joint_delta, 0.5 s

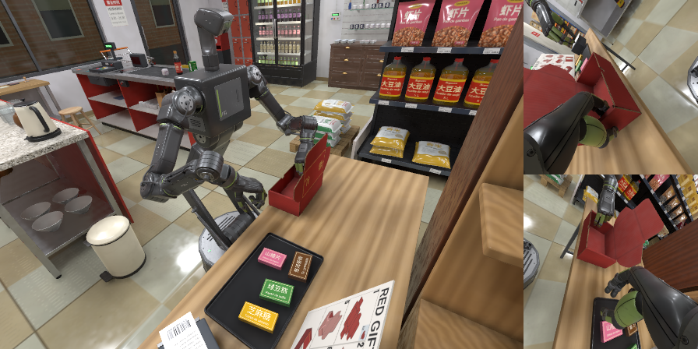R joints 17 46 4 108 77 -93 -47, 427 -316 937, 10 -4 -99, 41 91 1, 26, tips 15 27 124, 23 68 125, 7 67 125, -10 40 66, -21 39 59. L joints 23 25 -32 110 52 -79 -49, 430 70 842, 26 3 -96, -6 100 2, 6, tips 15 -39 123, 23 -60 125, 6 -60 124, -10 -43 56, -22 -42 51. Torso joints 435. Base. Camera 835 -783 1477, -50 66 -56, 82 57 -7

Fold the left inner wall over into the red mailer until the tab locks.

R498500500508499500506501t500500500i500501500m500499500r500500499l500500499 L498503501504501500500494t500493498i500503499m501502499r500500500l501501500 B500500500
